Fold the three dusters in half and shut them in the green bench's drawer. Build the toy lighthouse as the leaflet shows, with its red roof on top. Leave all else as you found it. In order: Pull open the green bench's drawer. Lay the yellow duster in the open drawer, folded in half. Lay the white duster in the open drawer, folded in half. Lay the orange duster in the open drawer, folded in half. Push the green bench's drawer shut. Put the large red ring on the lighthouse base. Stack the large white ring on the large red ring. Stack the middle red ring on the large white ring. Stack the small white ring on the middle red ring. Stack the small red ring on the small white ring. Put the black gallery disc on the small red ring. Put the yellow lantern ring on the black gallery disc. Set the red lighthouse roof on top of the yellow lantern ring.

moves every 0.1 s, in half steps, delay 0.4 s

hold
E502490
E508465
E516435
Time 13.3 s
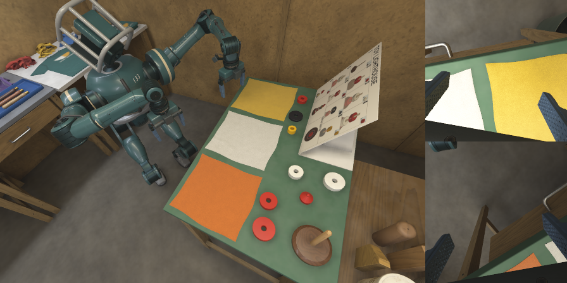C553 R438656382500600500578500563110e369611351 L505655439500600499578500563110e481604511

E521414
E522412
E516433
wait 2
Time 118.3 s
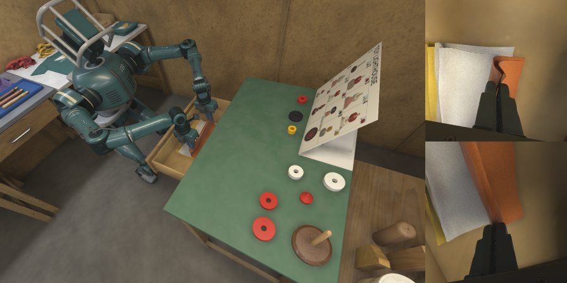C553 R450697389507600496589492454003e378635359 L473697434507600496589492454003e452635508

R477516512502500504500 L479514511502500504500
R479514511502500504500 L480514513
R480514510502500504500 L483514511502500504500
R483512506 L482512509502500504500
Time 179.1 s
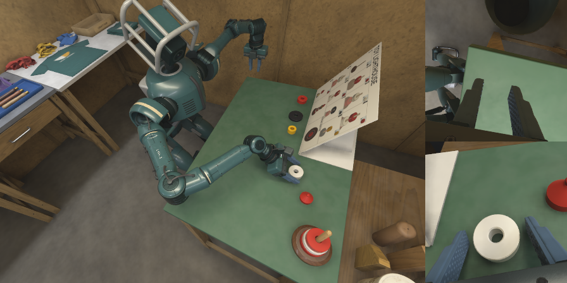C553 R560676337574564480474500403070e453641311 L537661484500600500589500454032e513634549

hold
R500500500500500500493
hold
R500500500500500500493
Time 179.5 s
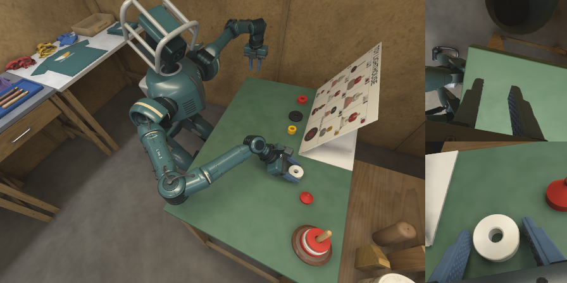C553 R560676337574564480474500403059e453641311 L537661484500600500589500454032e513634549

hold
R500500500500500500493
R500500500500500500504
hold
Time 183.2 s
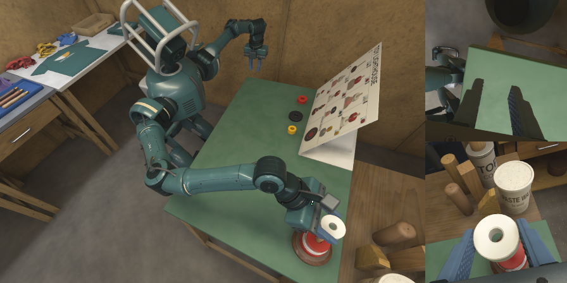C553 R557632277568564465455500411051e451623312 L537661484500600500589500454032e513634549

hold
R500502500
R500508500
R500512500
R500514500
R500520500
R500528500
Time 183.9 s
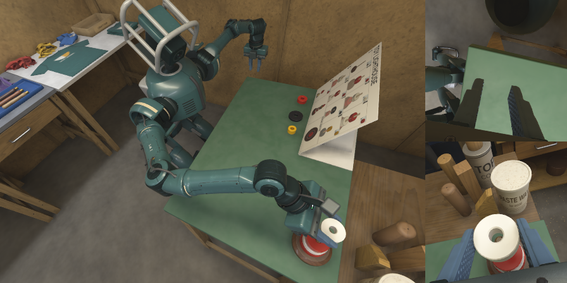C553 R557632276568564465454500411051e451624311 L537661484500600500589500454032e513634549

R500534500
R500538500
R500542500
R500544500
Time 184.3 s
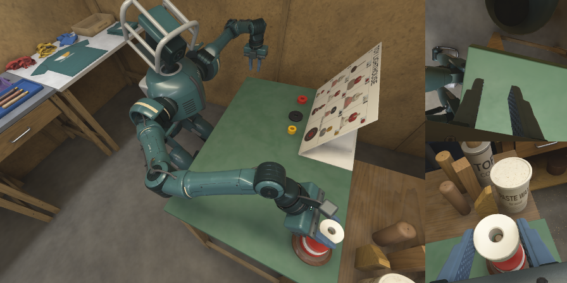C553 R557636276568564465454500411051e450625311 L537661484500600500589500454032e513634549

R500544500
R500540500
R500536500
R500528500
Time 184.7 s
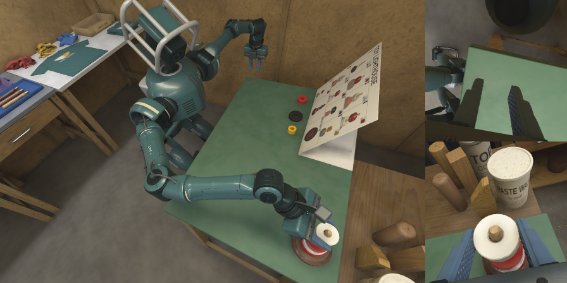C553 R557643276568564465454500411051e449629310 L537661484500600500589500454032e513634549

R500520500
R500512500
R500508500
R500508500
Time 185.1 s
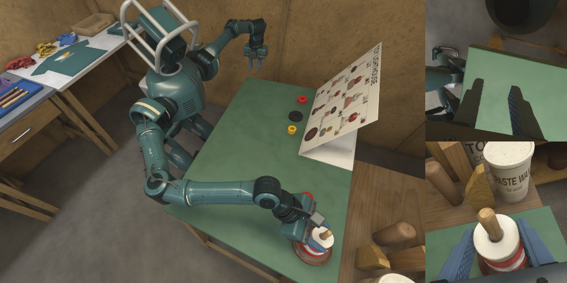C553 R557652276568564465454500411051e447633309 L537661484500600500589500454032e513634549

hold
hold
R500504500500500500512
R500502500
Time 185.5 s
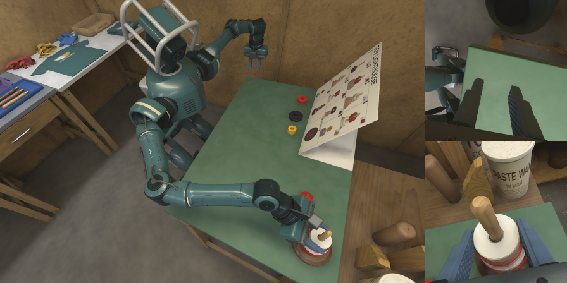C553 R557655276568564465454500411051e447634308 L537661484500600500589500454032e513634549

hold
R500498500
hold
hold
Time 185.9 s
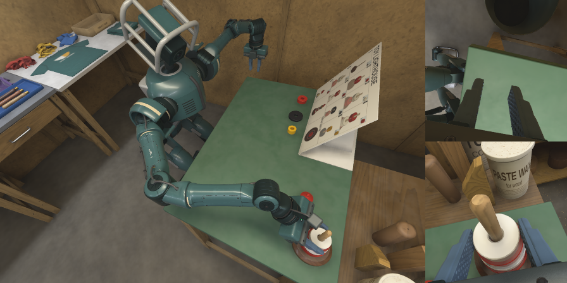C553 R557656276568564465454500411059e446634308 L537661484500600500589500454032e513634549

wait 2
R485498508
R472494514
R466492519
R467492524
R470494529
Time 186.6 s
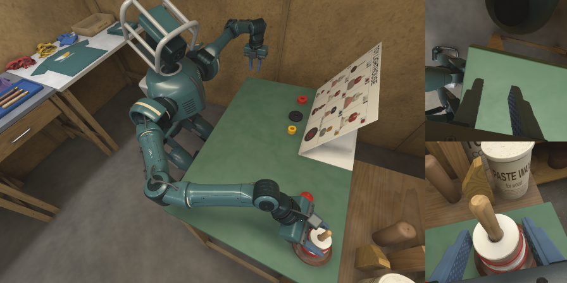C553 R557656276568564465454500411063e446634308 L537661484500600500589500454032e513634549

R475496535
R483498541501496501500
R489498547501492501500
R495500555500492500500
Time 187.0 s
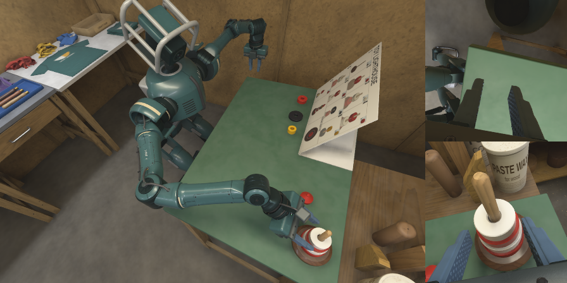C553 R551654280568564465454500411063e439634306 L537661484500600500589500454032e513634549

R502502560500492500500e497494500
R509504567500490500500
R511502573500490500500
R511506576500490500500
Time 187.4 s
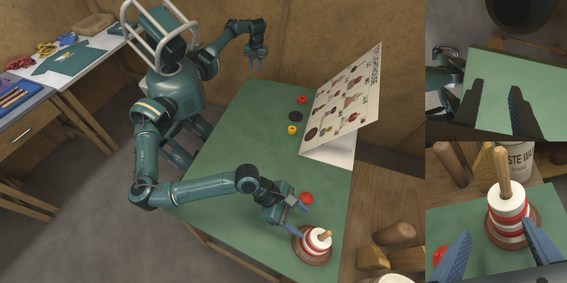C553 R546654288569564467457500410063e435634305 L537661484500600500589500454032e513634549

R512504577500490500500
R512504580500488500500
R513504582501488501500
R512504583501490501500e529492509
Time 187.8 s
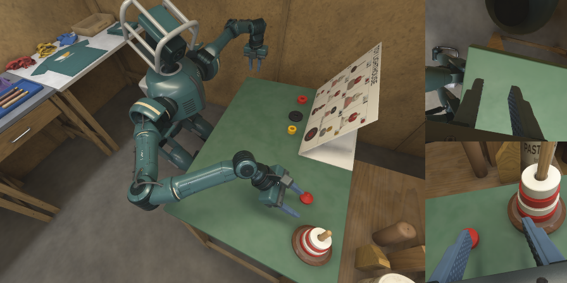C553 R547654302571564471462500407063e435634305 L537661484500600500589500454032e513634549

R512504586500490500500e531488510
R513504587500488500500
R513504587500488500500
R513504587500488500500
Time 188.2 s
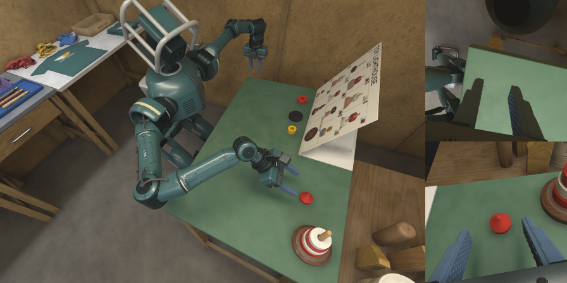C553 R550655317573564476469500405063e440634306 L537661484500600500589500454032e513634549

R513504590500488500500
R513504590500488500500
R514504589500488500500
R517506589500488500500e548492527
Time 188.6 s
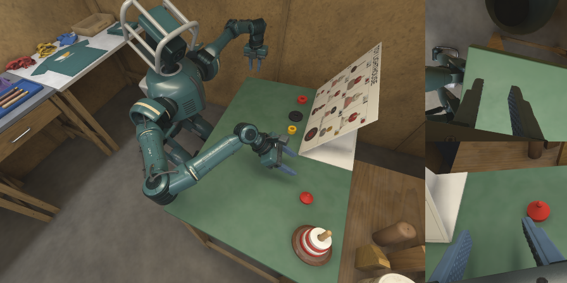C553 R552656337575564483478500403063e447632309 L537661484500600500589500454032e513634549

R520506589500486500500
R526506587500486500500
R529508584500486500500
R532508581500486500500
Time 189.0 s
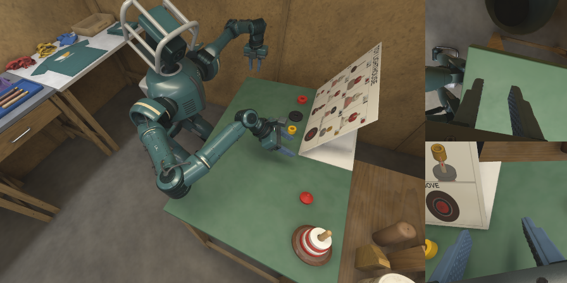C553 R555657356576564489486500401063e457632313 L537661484500600500589500454032e513634549

R533508580500486500500
R534508577500486500500e545496545
R535506576501486499500
R534506574501488499500
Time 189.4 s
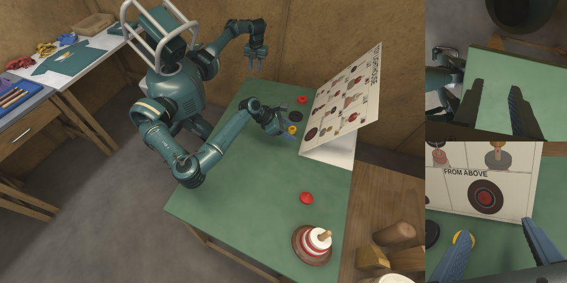C553 R560658374576564496496500400063e468631321 L537661484500600500589500454032e513634549

R531506571500488500500
R530506570500488500500
R528506568500488500500
R527506564501488499500
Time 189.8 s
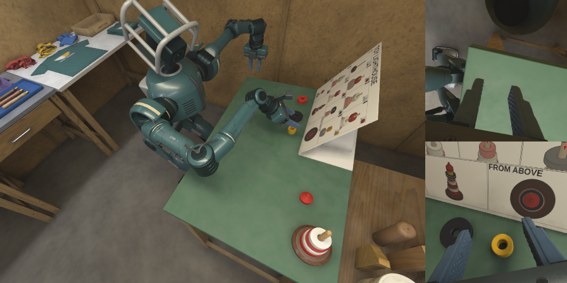C553 R568660391576564504506500400063e478631330 L537661484500600500589500454032e513634549

R527506561501488499500
R525506558500490500500
R523506557500490500500
R524506554500490500500
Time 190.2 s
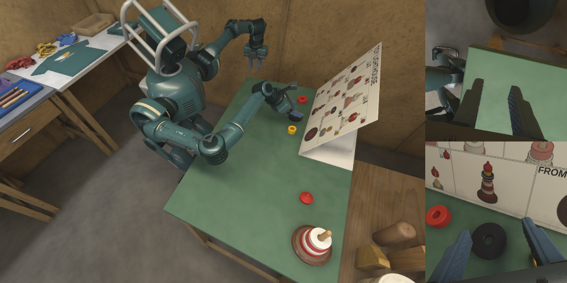C553 R574661406576565511514500401063e486633341 L537661484500600500589500454032e513634549

R523506550500492500500
R520504547499492499500
R517504544501492499500
R516504539501494499500
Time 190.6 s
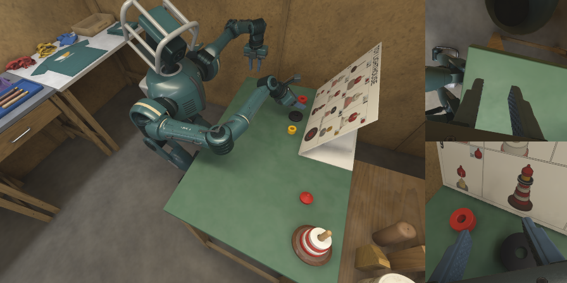C553 R579662417575565516521500402063e491634351 L537661484500600500589500454032e513634549

R515502535500494500500
R509500522
hold
R500500500
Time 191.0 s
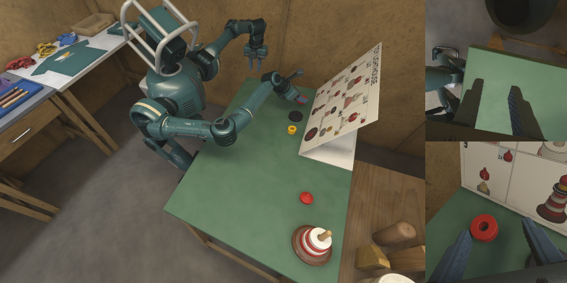C553 R584664428573564521528500404063e494635360 L537661484500600500589500454032e513634549

hold
R500502500
R504510502
R510518505
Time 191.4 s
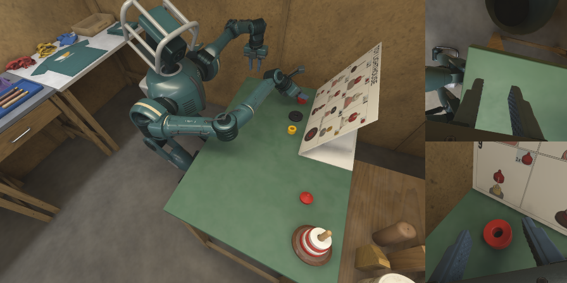C553 R586664433573565523531500405063e496635365 L537661484500600500589500454032e513634549

R512526508
R515530508
R512534508
R511534506
R508530503
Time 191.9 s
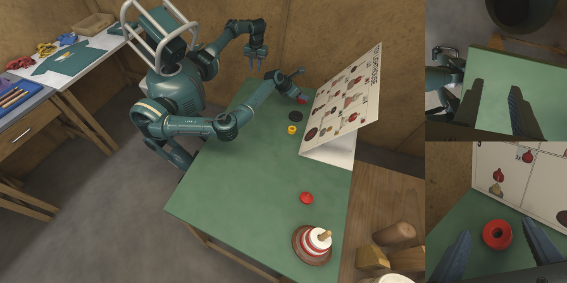C553 R587666434573565523531500405063e496636366 L537661484500600500589500454032e513634549

R507524502
R503514500
hold
R500500500
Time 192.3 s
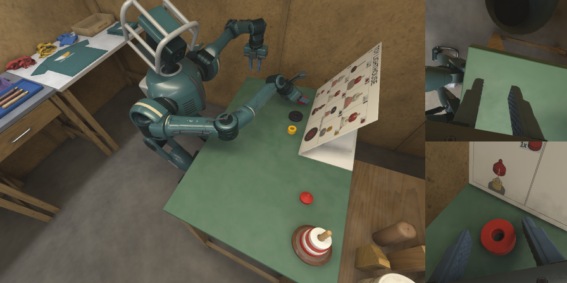C553 R589673435573565523530500405063e497640369 L537661484500600500589500454032e513634549

hold
R500500500500500500493
hold
R500500500500500500493
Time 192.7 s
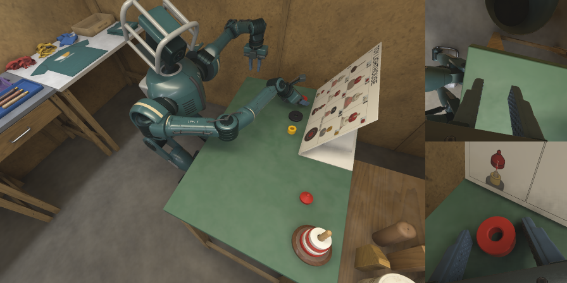C553 R590676436573564523531500405063e497642370 L537661484500600500589500454032e513634549

R500500500500500500493
R500500500500500500493
R500500500500500500493
R500500500500500500493
hold
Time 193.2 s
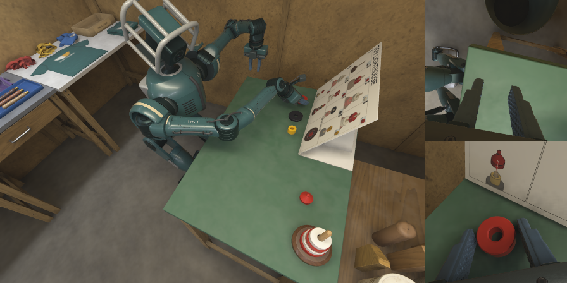C553 R590676436573564523531500405052e497642370 L537661484500600500589500454032e513634549

R500500500500500500493
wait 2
R500484500
R500470500e501476499
R497462497
R496466493
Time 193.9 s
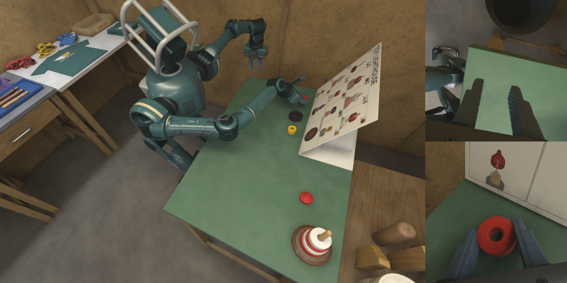C553 R590676436573564523531500405042e497642370 L537661484500600500589500454032e513634549

R494470484
R490470477500502500500
R486472469500506500500
R486474467500508500500
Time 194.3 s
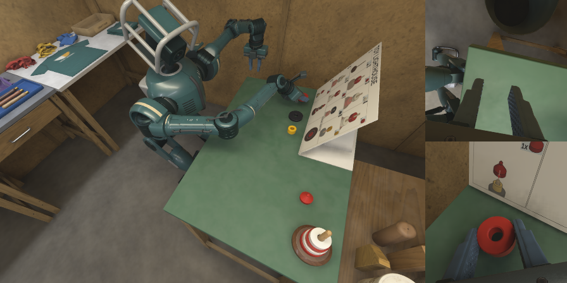C553 R590671435573564523531500405042e497638369 L537661484500600500589500454032e513634549

R483476459500508500500
R480478453500508500500
R476482446500508500500
R475482445500510500500
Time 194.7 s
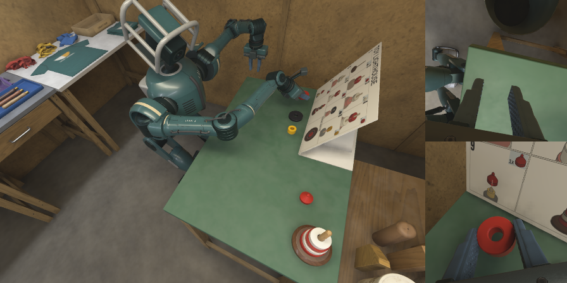C553 R588665431573564522529500404042e496635365 L537661484500600500589500454032e513634549

R474482440500510500500
R473482439500510500500
R471482435500510500500
R471480435499510501500
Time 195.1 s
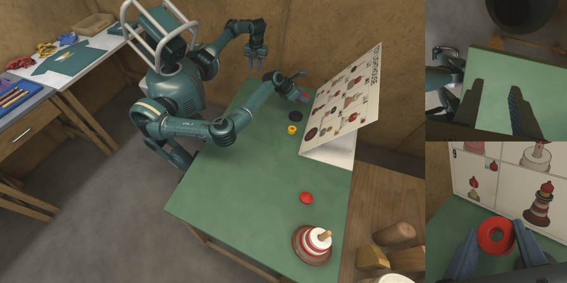C553 R584660421575564518523500403042e493632355 L537661484500600500589500454032e513634549

R470478433500510503500
R470478433501512501500
R470478430500512500500
R469478429500512500500
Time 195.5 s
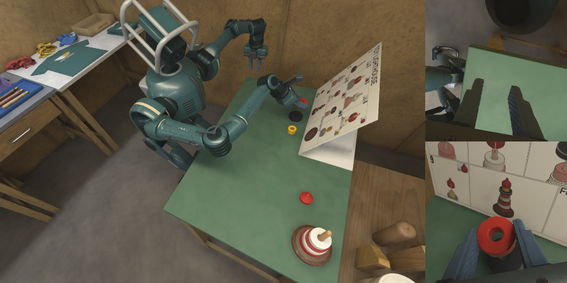C553 R578656408576564512516500401042e488630344 L537661484500600500589500454032e513634549

R468478427500512500500e457482455
R468478427500512500500e456484456
R466478426500512500500
R466478426499512501500
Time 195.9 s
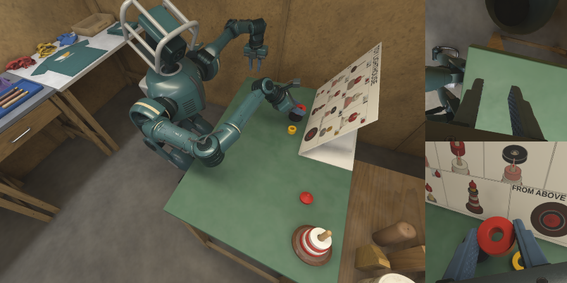C553 R572651394577564506508500400042e481628334 L537661484500600500589500454032e513634549

R469478423499512501500
R476478428500512500500
R486488454
R494496484
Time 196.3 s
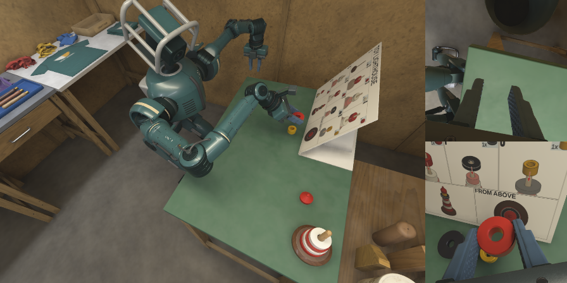C553 R565647378577564499499500400042e472626325 L537661484500600500589500454032e513634549

R500500500
hold
R500498494
R495492467500504500500
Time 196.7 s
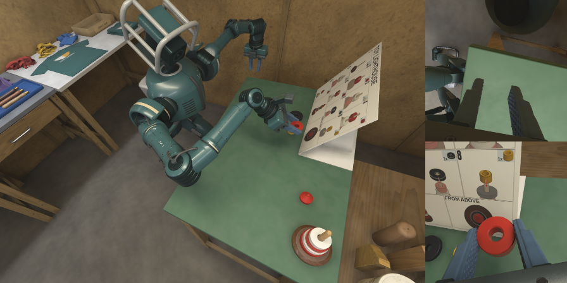C553 R560643364577564494492500400042e464625318 L537661484500600500589500454032e513634549

R490486434500510500500
R491482417500512500500
R495484416500512500500
R496484418500512500500e470496484
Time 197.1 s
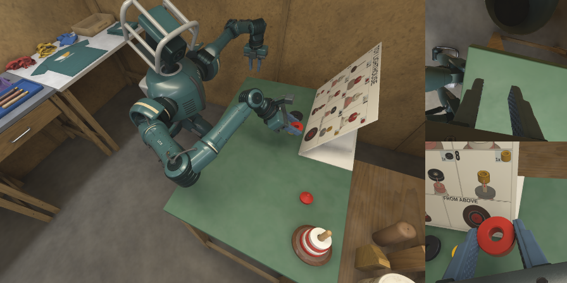C553 R559642363577564493491500400042e463625318 L537661484500600500589500454032e513634549

R496484418500512500500e472494487
R498484419500510500500e477496489
R498486419500510500500e482496492
R498486419500512500500
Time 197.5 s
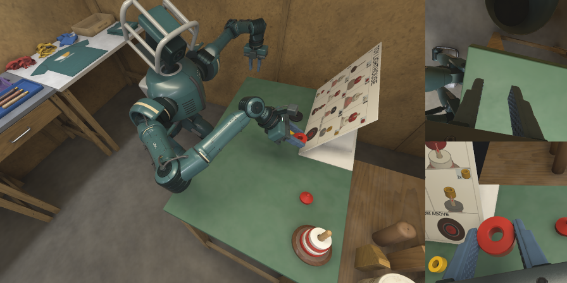C553 R558639346576564487483500401042e457626314 L537661484500600500589500454032e513634549

R498486422500512500500
R499484423500510500500
R499486426500510500500
R497486428500510500500
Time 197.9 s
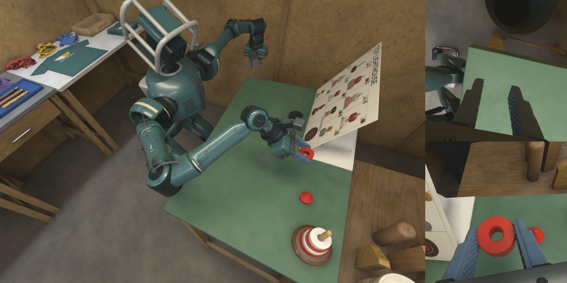C553 R558636331575564482476500403042e452625312 L537661484500600500589500454032e513634549

R497486430499510499500
R498488432499510499500
R498490435500510500500
R498492438500508500500
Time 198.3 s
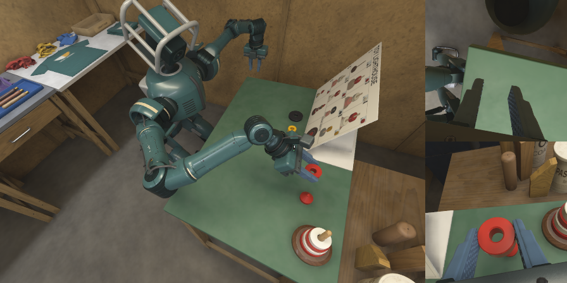C553 R557633313573564476468501405042e449625311 L537661484500600500589500454032e513634549

R498494440499506501500
R499498442499506501500
R500498446500506500500
R499500450499506499500
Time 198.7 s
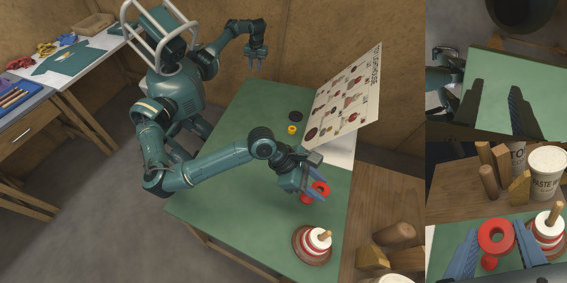C553 R557630299571564471461500408042e449624310 L537661484500600500589500454032e513634549

R499502453499506499500
R499504453500506500500
R498504459
R499508469500502500500
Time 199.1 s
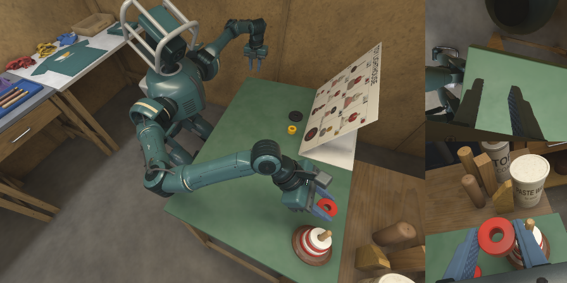C553 R557630288569565468458500409042e450624311 L537661484500600500589500454032e513634549

R500512479
R501510489500502500500
hold
hold
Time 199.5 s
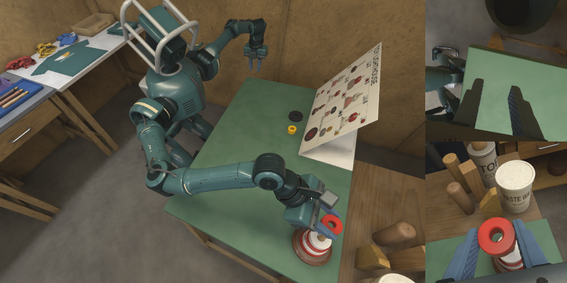C553 R556631278568564465455500411042e451624311 L537661484500600500589500454032e513634549

hold
hold
R501504501
R501508501
R500512500
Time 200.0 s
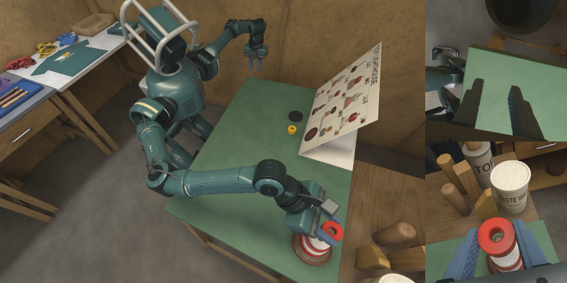C553 R556632276568564465454500411042e451625311 L537661484500600500589500454032e513634549

R499514499
R499520499
R500528500
R500534500
R500536500
